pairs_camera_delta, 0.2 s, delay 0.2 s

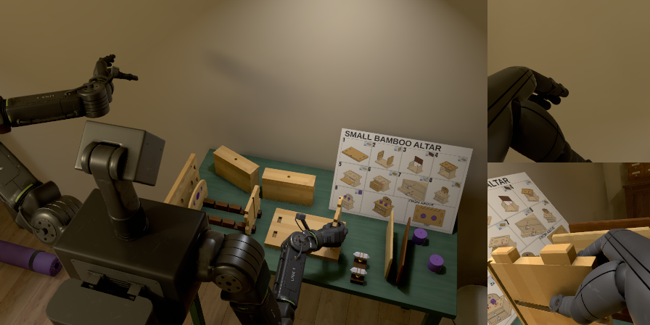R 296 198 1495, 31 -21 93, 95 3 -31, 8, tips 13 27 105, 17 47 105, 3 47 106, -11 44 103, -23 43 91. L -339 -265 1319, 54 -24 81, 72 63 -29, 81, tips 13 10 103, 18 -89 104, 3 -89 105, -11 -90 102, -24 -88 86. Base. Camera 1342, -6 -71 -70

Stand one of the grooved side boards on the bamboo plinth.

R: position x=+1 y=+3 z=+3 rotation rx=+1.9 ry=-0.6 rz=-0.4 grip=-8 thumb thumb_x=-1 thumb_y=+12 thumb_z=-4 index index_x=-1 index_y=-9 index_z=-3 middle middle_x=+0 middle_y=-2 middle_z=-1 ring ring_x=+1 ring_y=-1 ring_z=+0 little little_x=+0 little_y=+0 little_z=+1 | L: position x=+0 y=+0 z=+0 rotation rx=+0.1 ry=+0.0 rz=+0.0
